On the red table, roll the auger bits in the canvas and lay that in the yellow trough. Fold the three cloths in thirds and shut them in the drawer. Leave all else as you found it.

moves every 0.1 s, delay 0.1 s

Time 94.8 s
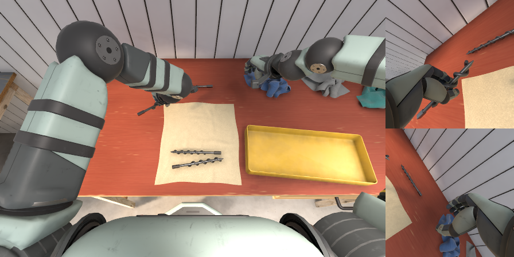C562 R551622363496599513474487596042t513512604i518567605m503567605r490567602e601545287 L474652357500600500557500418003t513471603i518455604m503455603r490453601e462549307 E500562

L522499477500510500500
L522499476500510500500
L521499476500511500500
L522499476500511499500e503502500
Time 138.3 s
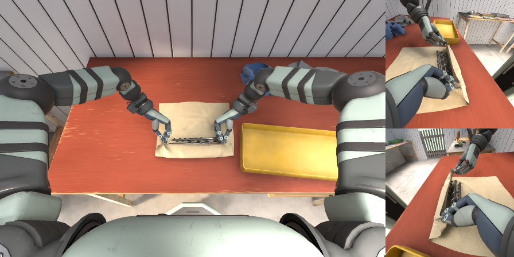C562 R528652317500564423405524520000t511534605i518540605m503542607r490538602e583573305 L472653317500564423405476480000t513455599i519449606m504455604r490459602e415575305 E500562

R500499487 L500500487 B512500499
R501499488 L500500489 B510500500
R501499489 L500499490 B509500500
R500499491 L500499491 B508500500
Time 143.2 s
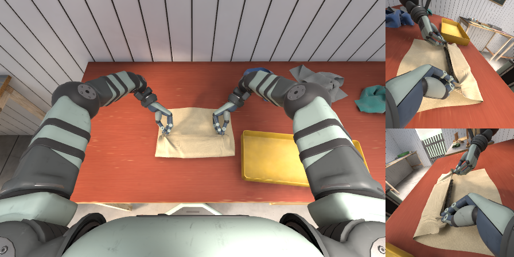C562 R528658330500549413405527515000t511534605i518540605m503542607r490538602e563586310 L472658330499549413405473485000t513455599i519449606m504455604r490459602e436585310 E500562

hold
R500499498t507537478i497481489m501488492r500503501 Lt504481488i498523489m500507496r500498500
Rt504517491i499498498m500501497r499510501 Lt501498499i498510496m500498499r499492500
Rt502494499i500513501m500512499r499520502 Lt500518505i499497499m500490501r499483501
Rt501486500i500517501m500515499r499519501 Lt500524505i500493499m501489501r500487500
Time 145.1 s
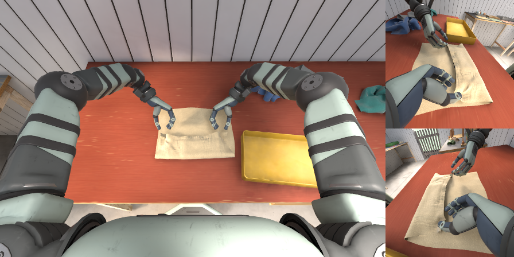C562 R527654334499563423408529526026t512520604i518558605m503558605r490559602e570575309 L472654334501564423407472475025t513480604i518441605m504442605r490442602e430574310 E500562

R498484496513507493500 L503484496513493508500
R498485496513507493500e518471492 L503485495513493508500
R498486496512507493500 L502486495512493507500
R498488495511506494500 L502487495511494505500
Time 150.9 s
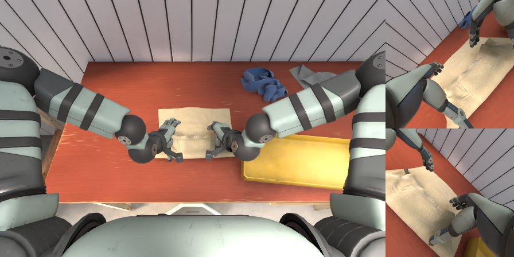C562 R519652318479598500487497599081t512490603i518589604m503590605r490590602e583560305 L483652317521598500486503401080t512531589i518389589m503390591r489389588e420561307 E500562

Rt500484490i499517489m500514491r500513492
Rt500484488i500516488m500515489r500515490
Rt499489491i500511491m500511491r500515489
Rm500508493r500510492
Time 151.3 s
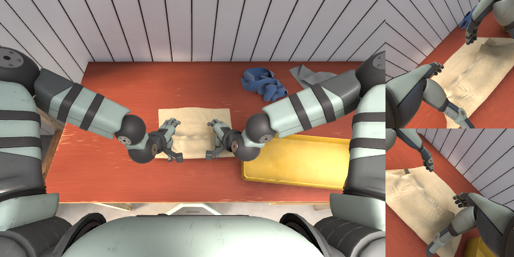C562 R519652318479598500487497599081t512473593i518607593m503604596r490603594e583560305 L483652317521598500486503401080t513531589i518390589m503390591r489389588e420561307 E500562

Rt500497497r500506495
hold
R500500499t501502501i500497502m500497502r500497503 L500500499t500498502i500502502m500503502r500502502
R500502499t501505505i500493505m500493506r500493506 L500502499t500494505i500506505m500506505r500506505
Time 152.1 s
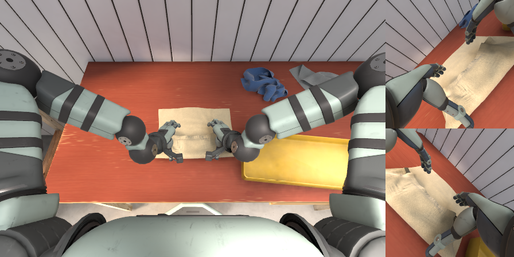C562 R518654318479598500486497599081t513478597i518600598m503600600r490602595e583563305 L483654317521598500486503401080t513522597i518400597m503400599r489399596e420563307 E500562

R500506499t500501501i500497502m500497501 L499506499t500499501i500502501m500501500
R500504499t500493494i500499500m500498500r500499500 L500505499t500508495i500499500m500501501r500501500
R500503498t500497497i500499501r500499500 L500503499t500504497i500501501m500501500r500501500
Rt500502500 Lt500498501i500501501m500501501
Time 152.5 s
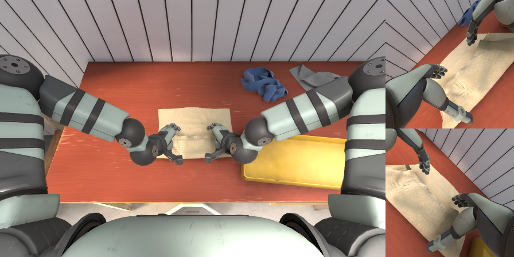C562 R519657318480598500486497599081t513477597i518598599m503597601r490598597e583565305 L483657317521598500486503401080t513523597i518401598m503401600r489402597e419565307 E500562

Rt500511505i500493503m500497501 Lt500488505i500506502m500503500
Rt500499499i500499500m500501500r500501500 Lt500502498i500501500m500500501r500499500
Rt500499500m500501500r500500501 Lt500502499r500500501
Rt500505502i500498501m500499500r500500501 L500500498t499499500m500499500
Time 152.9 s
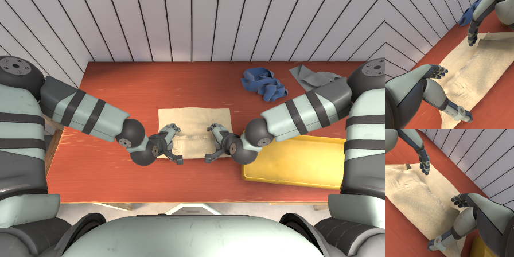C562 R518657318479598500487497599081t513481598i518595600m503597601r490599597e583565305 L483657317521598500486503401080t513519598i518404600m503403601r489401597e419565307 E500562

R500501499t500500501i500501500m500501500r500499500 L500501498t500484506i500507503m500505501
R500503499t500505502i500498501m500498501 L500503498t499500500i500500501m500500499
R500505499t500497499i500503499m500501500 L501505499499500500500i500498499r500500499
R500506499 L501507499t500507498i500496499
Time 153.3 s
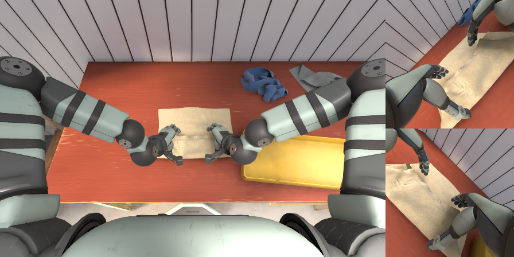C562 R519658318480598500486497599081t513484600i518595601m503597601r490598598e583566305 L483658317521598500486503401080t512514601i518405601m503404601r489402598e419566307 E500562

R500507500500501501500 L500507499m500499500
R500507500 L500507499
R500506499500500500500 L500507499
R500506498 L500507499r500500501
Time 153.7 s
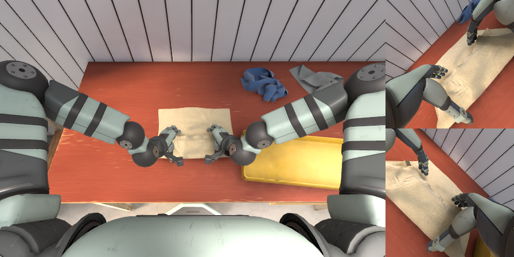C562 R519661318479598500487497599081t513481599i518597600m503597601r490598597e584569305 L483662317521598499486502401080t513519599i518402600m503402600r489402597e419569307 E500562

R499506499e502508500 L500506499
R500505499 L500505499
R500504499 L500504499
R500503499 L501502499
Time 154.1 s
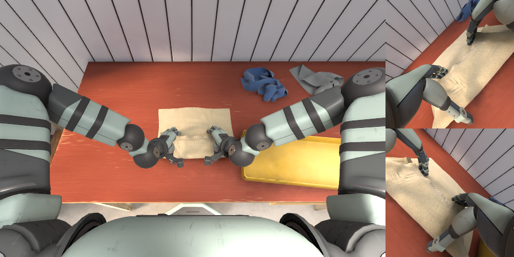C562 R519663318479598500487497599081t513481599i518597600m503597601r490598597e584571305 L483664317521598499486502401080t513519599i518403600m503402601r489402598e419571307 E500562

L500501499
hold
hold
hold
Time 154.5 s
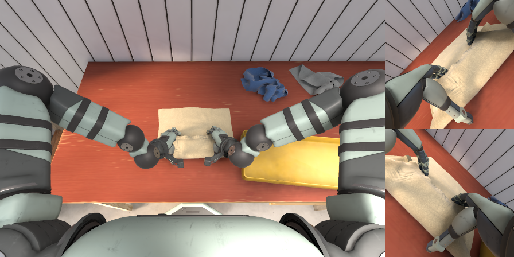C562 R518664318479598500487497599081t513481599i518597600m503597601r490598597e584572305 L483665317521598499486502401080t513519599i518403600m503402601r489402598e419571307 E500562

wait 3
L501499500
hold
L500499499
hold
Rt500501500i500498501 Lt500497501i500504501r500502501
Rt500505503i500495503m500496503r500497502 L500499499t500492504i500508504m500504503r500506503
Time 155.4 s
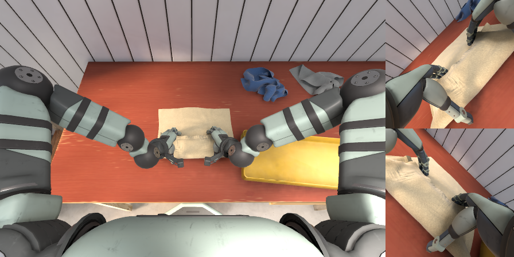C562 R518664318479598500487497599081t513481599i518597600m503597601r490598597e584571305 L483665317521598499486502401080t513519599i518403600m503402601r489402598e419571307 E500562

R500499499t500509504i500492504m500493504r500493504 Lt500492504m500507505r500509504
R500498499t500511505i500494503m500490504r500490504 L500498499t500493503m500510504r500506503
Rt500507503i500494503m500495502r500494503 Lt500494502i500505502m500506502r500505502
R500498499m500496501 Li500504502m500507501r500504501
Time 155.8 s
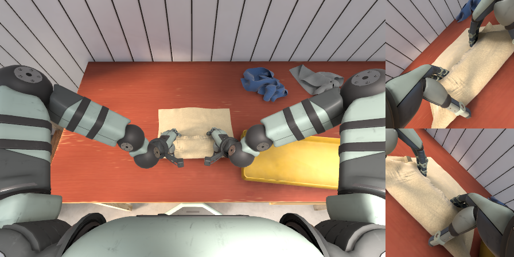C562 R518664318479598500487497599081t513491604i518590604m503589605r490589602e584571305 L483664317521598499486502401080t513510603i518411604m503410605r490410602e419571307 E500562

Rt500502500i500497501m500497500r500497501 L500499498501500500500t500497501r500504500
R500498499t500502501i500501500m500499501r500496500 Lt500497501m500501501r500504500
Rt500512502i500495501m500496500r500493500 L500499498t500489503i500505502m500502501r500504500
Rt500519503i500491503m500493501r500494500 L500499499t500479503i500512502m500507500r500504500
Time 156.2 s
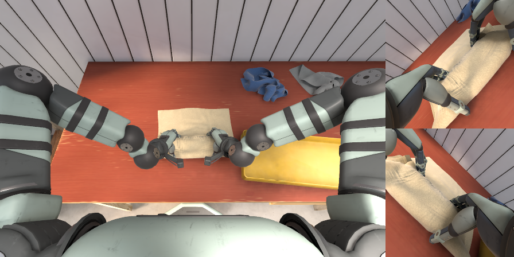C562 R519663318479598500487497599081t513493604i518587605m503587606r490585602e584571305 L483664317521598500486503401080t513506604i517414605m503412606r490415602e419571307 E500562

Rt500515502i500493502m500494500 Lt500484503i500509502m500506500r500504500
Rt500507501i500496501m500497500r500498500 Lt500495501i500504501m500502500r500503500
Rt500500499i499500500 Lt500499500i500501500m500501500r500503500
Rt500498500
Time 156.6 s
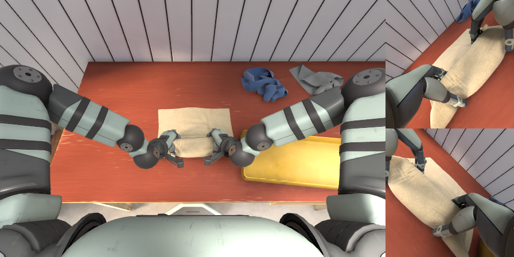C562 R519663318479598500487497599067t513503606i518583606m503582606r490581602e584571305 L483664317521598500486503401064t513496607i518420607m503418606r490419602e419570307 E500562

Rt500498500i500501500 Lt500501500i500501500m500500499
Rt500498500 Lt500503499i500499500m500499500r500501500
Lt500502499m500499500
Rt500505500i500496501m500498500r500499500 L500499499t500495500i500503500m500502500
R499499500t500514500i500492501m500496500r500498500 L500499500t500489500i500507500m500504500
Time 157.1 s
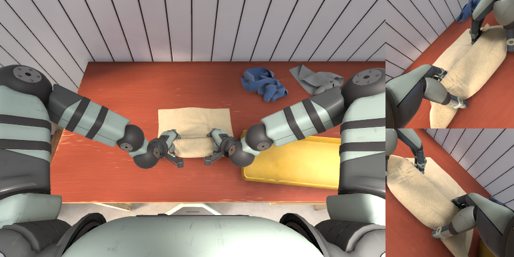C562 R519663318479598500487497599070t513500606i518584606m503582605r490581602e584571305 L483664317521598500486503401066t513498606i518419607m503418605r490421602e419570307 E500562

R499499501t501519500i499490502m500494500r500497500 L500499501t500488500i500508500m500504500r500501500
R500499502i500491501r500497500 L500499502t500487499i500508500m500504500r500502500
R500499502t501513499i500492500m500495500r500497500 L500499502t500490499i500506500m500504500r500503500e498501498
R500499502t500510498r500497500 L500499502t500497499i500504500r500504500e497501500
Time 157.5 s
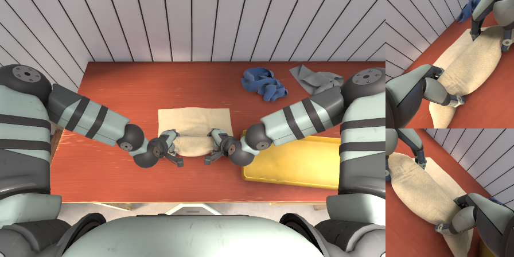C562 R518663319479598500487497599052t513513606i517577607m503577605r490578602e584571305 L483664318521598500486503401052t513488606i517425606m504423605r490422602e418570307 E500562

R500499501t500509498i500492499m500495500r500497500 L500499502i500504499m500503500r500506500e499500498
R500500501t500511497i500488498m500490499r500497500 Lt499498499i500508499m500507500r500508500
R500500501t500505498i500492498m500493499 L500499501t499496499r500509500
R500499502t500502499i500494499m500494500 L500499502t500494498i500507499m500506499
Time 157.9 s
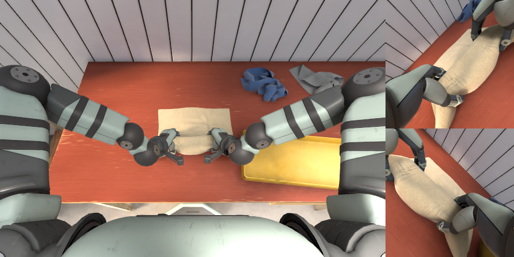C562 R518663319479598500487497599037t513520604i518569606m503569605r490575602e584570305 L483663319521598500486503401044t513486605i518430605m504428605r490430602e418570307 E500562

Ri500496500m500495500r500499500 Lt500493498i500508499m500506499r500507500
Rt500499500i500497500m500496500 L500499500t500496500i500506500r500506500
Rt500499500i500498500 Lt499499500i500504500m500503500
Lt499500500m500502500r500504500
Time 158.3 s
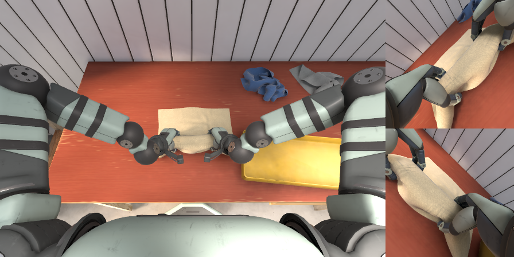C562 R518663320479598500487497599035t513518604i518566605m503565605r490574602e584570305 L483663319521598500486503401034t513482604i518434605m504435604r490438602e418570307 E500562

Rt499500500
Rt499500500 Lt500501500
Li500502500
hold
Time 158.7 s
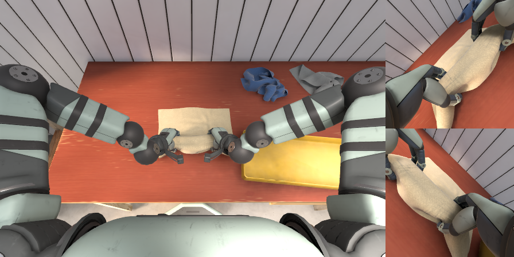C562 R518663320479598500487497599036t513517604i518566605m503565605r490574602e584570305 L483663319521598500486503401035t513483604i518435605m504436605r490440602e418570307 E500562

R500499500499499500500t500500501i500500499m500499500 L500499499499500500500
R500499501497499500500 L500499501496500500500t500501501m500500501
R500499503494500500500 L500499503493500500500
R500498504491500500500 L500498504491500500500r500501500
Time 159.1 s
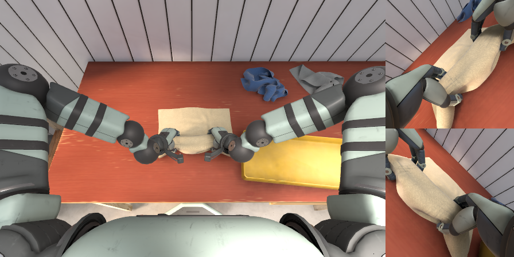C562 R518663320479598497486500599037t513516605i518566605m503565605r490574602e584569305 L483663320521598497486499401036t513484604i518436605m504436605r490441602e418568307 E500562

R500498506489500500500t500501499i500500501 L500498505489500500500t500499500m500501500
R500498506489500500500 L500498505489500500500i500502500r500502500
R500499505489500499500r499500500 L500498505489500500500
R500499505489500499500r499500500 L500498505489500500500m500501500
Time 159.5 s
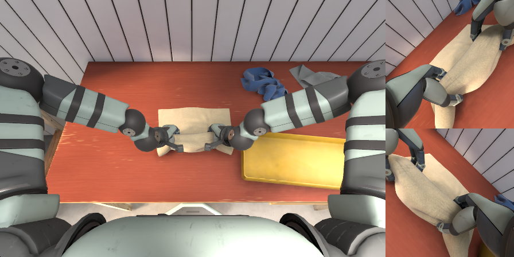C562 R518662323479596482486515598037t513516604i518567605m504564605r490571602e583565306 L483663321521596482486485402035t513485605i518437605m504437605r490442602e418565307 E500562

R501500505488500500500r499500501 L500499506489500500500t500498500
R501500506488500500500r499500501 L501499506489500500500
R501500505488500500500r499500501 L501499506489500500500
R501501505489500500500r499500501 L500499505489501501500i500501500r500501500
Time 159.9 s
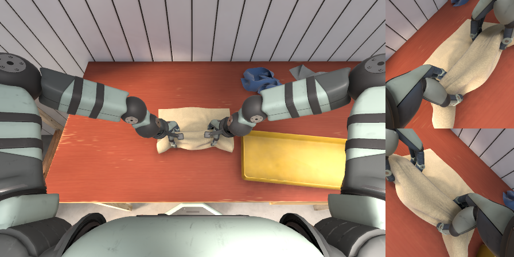C562 R519661325480592467486531594038t513515604i518567606m504564605r490567601e581562306 L484662324521592467486469406034t513484605i518437605m504438605r490442602e420563307 E500562

R501501504489500500500 L500499505489501501500m499500500
R501501504488500500500r499501501 L500499505489500500500t500498499i500501500
R501501504489500500500r499501501 L500499505489500500500r500501500
R501501504490500500500r499501501 L500499504490500500500i500502500m500499501
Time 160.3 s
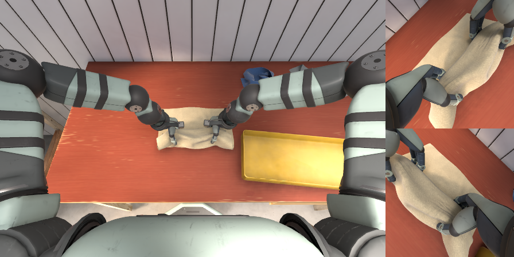C562 R518661327479586453487545588038t513515604i518568606m504563605r490563601e579562307 L483662325521585452486454412032t513484605i518438605m503440605r490443602e422562308 E500562

R501501503491500500500r499501501 L501499503492500500500
R501501502493500500500 L501499503494500500500
R501501501496500500500r499501500 L500499502496500500500
Rr499501500
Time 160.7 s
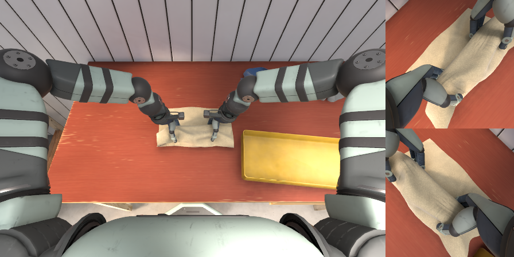C562 R519660328479580444487555583038t513515604i518567606m504562605r490561602e577562308 L484661327521580443486445418032t513484604i518438606m503441605r490444602e424563308 E500562

Lm500498500
hold
hold
R501501497502500500500t500501500 L500499498502500500500i500501500e496502499
R501502496505500500500t500497501i500503500m500506501r500506501 L500499496505500500500t499504501i500496500m500493501r499493501
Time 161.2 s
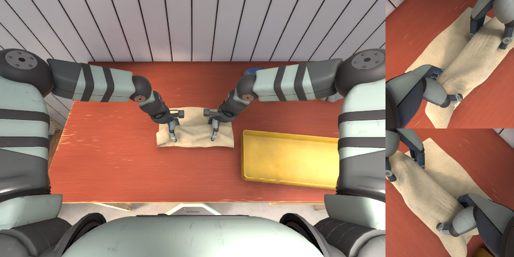C562 R519660328479580443487555582037t513515604i518567606m504562605r490561602e577562307 L483661327521579443486444418032t513483604i518438606m503441605r490444602e424563308 E500562

R501502494509500500500t500490501i500507500m500512501r500513501 L500500495509500500500t499511501i500489500m500486501r500487501
R501502493511500501500t500487500i500510500m500515501r500516501e510504497 L500500494511500500500t500515500i500486500m500483501r500482500
R501503493511500501500t500489499i500510499m500515500r500517500e510506497 L500501493511500500500m500483500r500484500
R500505494511500500500t500494499i500508499m500514500 L500503494511500500500i500493499m500485499r500485499
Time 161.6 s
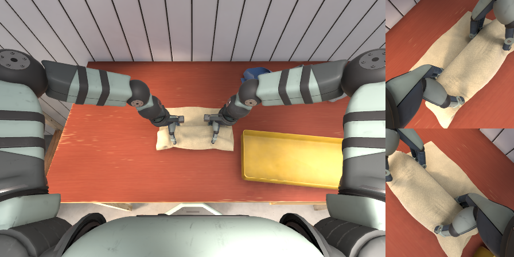C562 R519660327479586454487544589055t512505605i518574606m504570605r490568602e581563307 L484661326521586453486455412054t513495605i518426606m504431605r490433603e421562308 E500562

R500506495511500500500i500503500m500512500r499515499 L499504496511500500500i500496499m500487499r500485499
R500506495511500501500i500500501m499512500r499516499 L499504496511500500500t500501500i500499500m500488500r500483498
R501507495511500501500i500498500m499511500r499516499 L499505496511500500500i500501500r499485498
R501507495511500500500i500498500m499510500r499515499 L500505495511500500500r499487498
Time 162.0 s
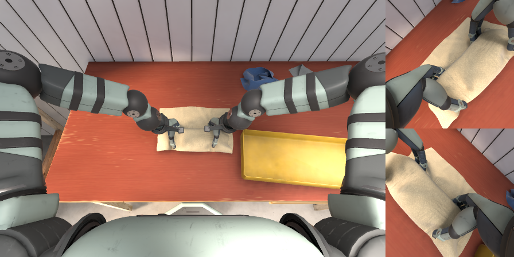C562 R519661325479593469487529595064t512501604i518579606m504577604r490575601e583563307 L483661324520593468486471405066t513499604i518420605m504421604r490422602e420563308 E500562

R501508495511500500500m499509501r498513499 L500506495511500499500i500502500
R501507494511499500500m499507501r498511499 L500505494511500499500r499495500
R501507493510500500500 L500505493510500500500m499497501r499500500
R501507492510500501500m499505501r499503500 L500504493510500500500i500502500m499498501r500507502e498512501
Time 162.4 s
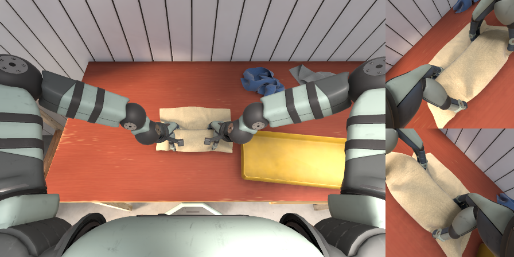C562 R519662324480597485486512598066t512501604i518578605m503581605r489587601e583566306 L483662323521597484486487402067t513499604i518422605m504418604r489412600e419565308 E500562

R500506491508500501500m499504501r500493501 L500504492509500500500m499500501r500509502e497513499
R501505490506500500500i500499500m500502501r501490501 L500503491507500500500m499502501r500508501
R500504490504500500500m500500501 L499502490505500500500i500501501m499504501
R500503490502500500500m500497501 L499501490503500500500m500505501r500502500
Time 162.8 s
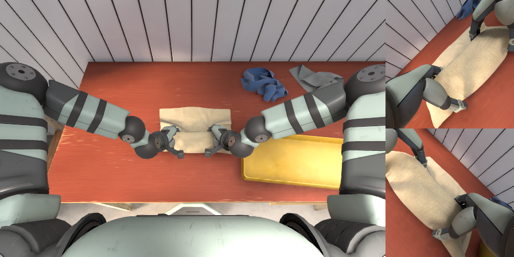C562 R519663321479598497487500599069t512501604i518578605m503586605r489581602e584570305 L483664320521598496486499401067t513499604i518423605m503417605r489421602e418570307 E500562

R500502490501500500500t500508501i500496501m500498501r500497501 L500501491m500505500
R501502489t501516500i500492500m500495500r500497500e504507498 L501500491501500500500m500505500
R501502489501499500500t501523499i500488500m500492500e503506497 L500500491m500505500
R501502490i500489500m500491500r500497500e501504498 L500500491501500500500
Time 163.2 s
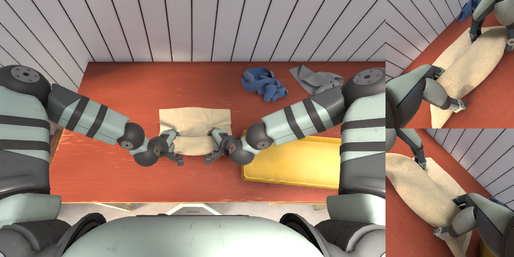C562 R519664318479598499487498599057t513510605i518574605m504585605r489577602e585572305 L483664317520598499486502401064t513499604i518423606m503422606r489422602e419571307 E500562

R500502491t500512499i500491500m500491500r500495500e499503500 L500500492i500500499m500501500
R500502491t500507499r500493500e500504499 L500500493
R500502491t500503499i499491500r500494500 L500500493
R500502491t500502500r500496500 L500500493m501501499
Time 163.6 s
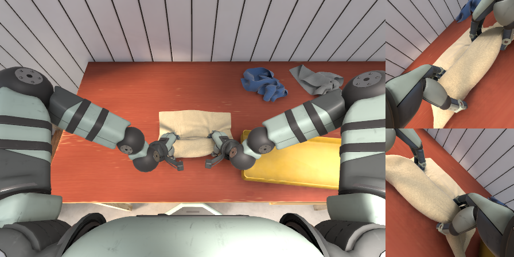C562 R519664315479598500486497599048t513515605i518574605m504577605r489571602e586572304 L483664314521598500486503401064t513499604i518422605m503422606r489422602e419572307 E500562

R500502492t500501500i500493500m500499500 L501500494
R500502493t500501500i500494500 L500500496
Rt500501500i500495500 Li500501501
Rt500499500 L500499498m500499501
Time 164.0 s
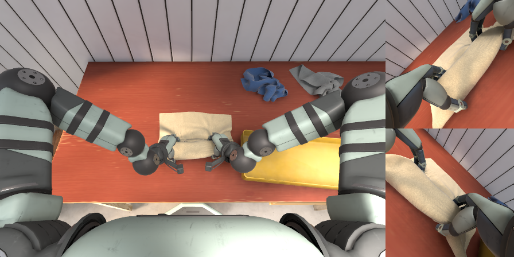C562 R519664314479598500486497599049t513513604i518573605m504577605r490569602e585573305 L483664312520598500486503401064t513499604i518422605m504423605r489422602e419572307 E500562

hold
Ri500496500
hold
Rt500501500i500496500 Lt500498500m499501500r500502500
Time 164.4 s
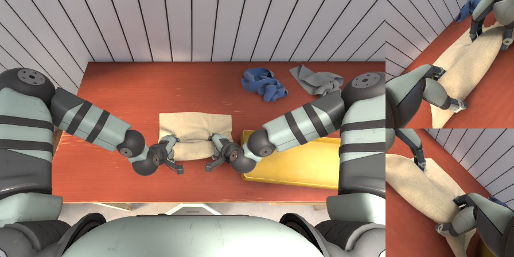C562 R519664314479598500486497599050t513512604i518572605m504577605r490569602e585573305 L483664312521598500486503401064t513499604i518422606m504422606r489422602e419572307 E500562

R500502498t500508499i500492499m500498500 L500500501t500495500i500499500m500505500r500505500
R500501499t501515498i500488499m500495500 L500500502t500492500m500508500r500508500
R500501500t501520496i500486499m500494500 L500500503t500489500i500498500m500511500r500510500
R500501501t501520496i500486499m500494500r500498500 L500500503t500496500i500501500m500500499r500502500
